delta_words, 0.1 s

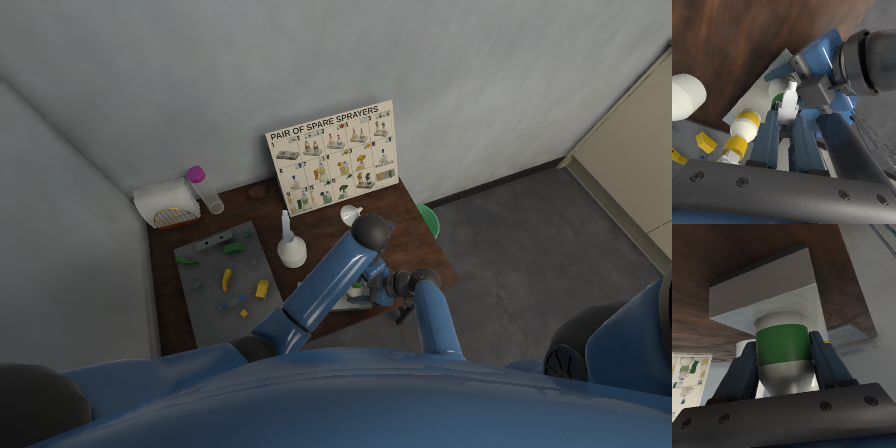R 53 922 279, -76 64 12, -15 0 -99, 56. L 59 787 278, -4 100 -2, 61 1 -79, 17. Base. Camera 991, 0 88 47, 100 0 0

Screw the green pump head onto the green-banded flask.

R down 1 tipaway 0 close 10 L left 2 down 7 tipright 2 close 17 B500500500
